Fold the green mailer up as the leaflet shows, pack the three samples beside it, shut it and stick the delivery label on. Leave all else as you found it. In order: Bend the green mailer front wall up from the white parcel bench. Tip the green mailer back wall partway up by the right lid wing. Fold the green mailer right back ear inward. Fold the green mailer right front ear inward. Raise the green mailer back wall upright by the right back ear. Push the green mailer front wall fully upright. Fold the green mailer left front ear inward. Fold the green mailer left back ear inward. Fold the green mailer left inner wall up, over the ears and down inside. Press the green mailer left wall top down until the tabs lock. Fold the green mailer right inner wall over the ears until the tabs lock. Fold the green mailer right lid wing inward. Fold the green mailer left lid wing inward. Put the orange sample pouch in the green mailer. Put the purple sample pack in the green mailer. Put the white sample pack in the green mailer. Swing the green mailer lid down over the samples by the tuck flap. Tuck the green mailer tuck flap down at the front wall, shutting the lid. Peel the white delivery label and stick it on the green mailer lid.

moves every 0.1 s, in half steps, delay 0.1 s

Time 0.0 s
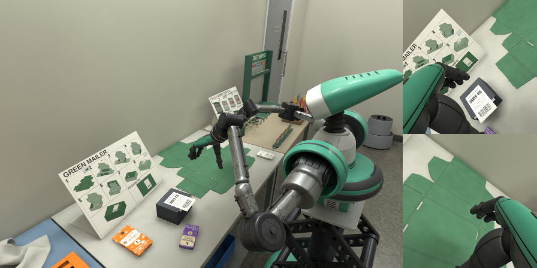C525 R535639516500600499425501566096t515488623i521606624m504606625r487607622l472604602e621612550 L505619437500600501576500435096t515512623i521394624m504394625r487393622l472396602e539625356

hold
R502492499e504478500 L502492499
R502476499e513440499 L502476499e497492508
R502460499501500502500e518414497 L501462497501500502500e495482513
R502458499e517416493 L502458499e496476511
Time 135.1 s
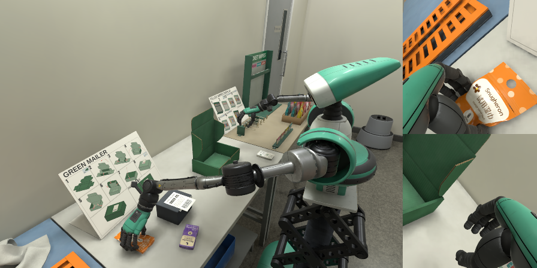C525 R567646581474597504404474514035t515522625i521571625m504572625r488573621l473574609e687602574 L435686402500600500564500577054t516492624i521421626m504424626r487430622l472436609e529611397

Li500506500m500506500r500507499l500506500
Lt499497500m500506500r500507499
Li500506500m500506500
Li501507500m500506500r501506500
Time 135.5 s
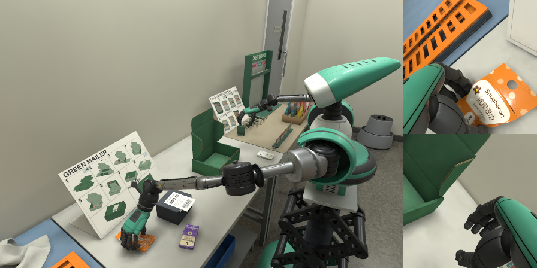C525 R567646581474597504404474514035t515522625i521571625m504572625r488573621l473574609e687602574 L435686402500600500564500577050t516493624i520426626m504430626r487436622l472442609e529611397

Li501507500m500506500r501506500
Li500507499m500506499r500506500
Li500508499m500506499r500506499
Li500507499m500506499
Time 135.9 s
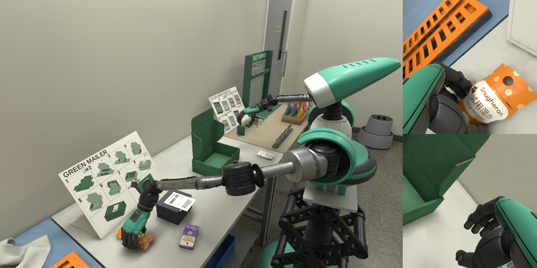C525 R567646581474597504404474514035t515522625i521571625m504572625r488573621l473574609e687602574 L435686402500600500563500577043t516492624i521432625m504436625r487441622l472442609e529611397

L503502501m500505500
L503500501i500505500m500505500
Lm500505500
Li500505500
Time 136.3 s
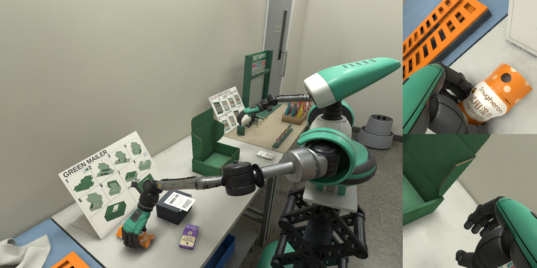C525 R567646581474597504404474514035t515522625i521571625m504572625r488573621l473574609e687602574 L435686402500600500564500577037t515491624i521437626m504442625r487443622l472442609e529611397

Li500506500
Li500506500
Lt500492500i500502500r500502500l500501500
Lt500485499i500504498m500503499r500504500l500504500
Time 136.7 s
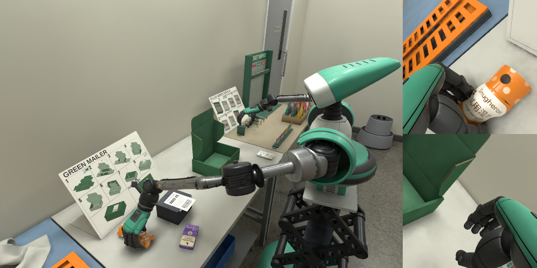C525 R567646581474597504404474514035t515522625i521571625m504572625r488573621l473574609e687602574 L435686402500600500564500577031t515488625i521441626m504444625r487445622l472443609e529611397

Lt501478497i499507497m500505498r500505500
Lt501477496i499510497m500507498r500505500l501505500
Lt501483497i499509498m500506499r500504500
Lt501489498i500507498m500505499r500504500l500504500
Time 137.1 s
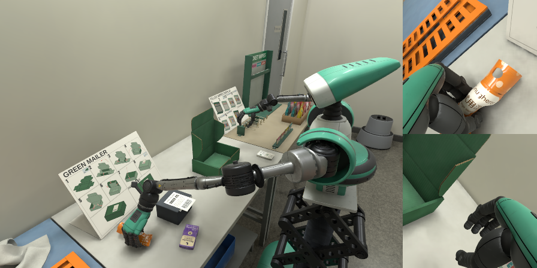C525 R567646581474597504404474514035t515522625i521571625m504572625r488573621l473574609e687602574 L435686402500600500564500577003t516467622i520449623m504450624r487449622l472448610e529611397

Lt500492498i500506498m500505499r500504500l500504500
Lt500493499i500506499m500505500
Lt500494499i500506500m501505500
Lt501493499i499506499
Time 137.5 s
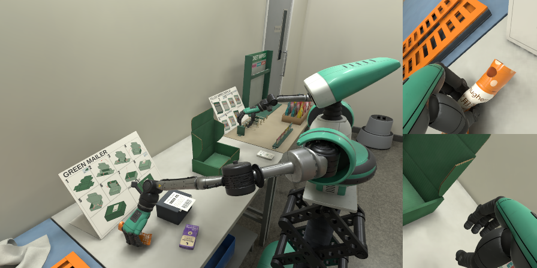C525 R567646581474597504404474514035t515522625i521571625m504572625r488573621l473574609e687602574 L435686402500600500564500577000t516463622i521452624m504455624r487452622l472451610e529611397

Li499508498
Lt500495499i499506498m500501500
L500498500t500498500i500505498m499499500
Lt500500501i500504498
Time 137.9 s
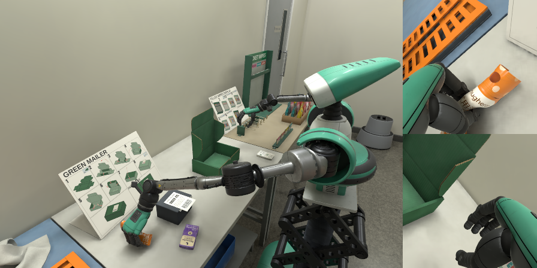C525 R567646581474597504404474514035t515522625i521571625m504572625r488573621l473574609e687602574 L435686402500600500564500577000t515464623i520453624m505456624r487453622l472451610e529611397

Lt500500501i500503499m500499500
Lt500499500i500501500m500499501
Lt501499500m500499501
Li501500500
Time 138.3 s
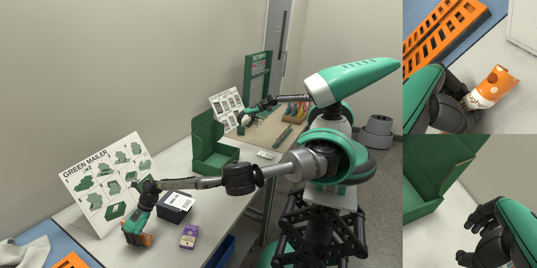C525 R567646581474597504404474514035t515522625i521571625m504572625r488573621l473574609e687602574 L435686402500600500564500577000t515468624i521455624m504455625r487453622l472451610e529611397

Lt500499500
Lt500499500m500499500
Lt500499500
Li499499500
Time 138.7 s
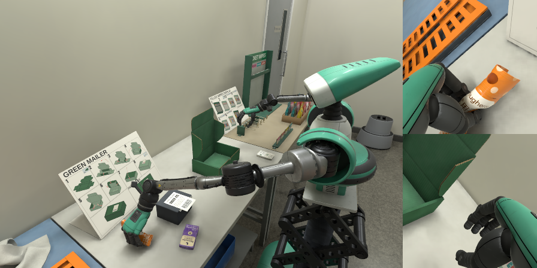C525 R567646581474597504404474514035t515522625i521571625m504572625r488573621l473574609e687602574 L435686402500600500564500577000t515469625i522455624m504454625r487453622l472451610e529611397

L499494498
L499488498
L502478499t500499500e498480496
L503466501e501476491
